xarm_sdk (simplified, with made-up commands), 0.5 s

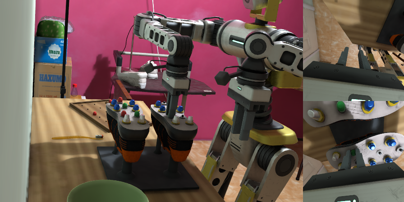R 355 47 986, 0 0 -100, -12 -99 0, 15. L 330 359 1047, 0 0 -100, -14 -99 0, 30. Base. Camera 892 1043 1350, -41 -87 -28, -91 39 12
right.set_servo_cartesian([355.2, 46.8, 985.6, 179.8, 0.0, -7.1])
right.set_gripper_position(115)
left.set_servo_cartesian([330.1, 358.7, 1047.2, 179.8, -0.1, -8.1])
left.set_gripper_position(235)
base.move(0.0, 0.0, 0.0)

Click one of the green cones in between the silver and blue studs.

right.set_servo_cartesian([355.2, 46.8, 985.6, 179.8, 0.1, -7.1])
right.set_gripper_position(223)
left.set_servo_cartesian([330.0, 358.8, 1047.0, 179.8, -0.1, -8.1])
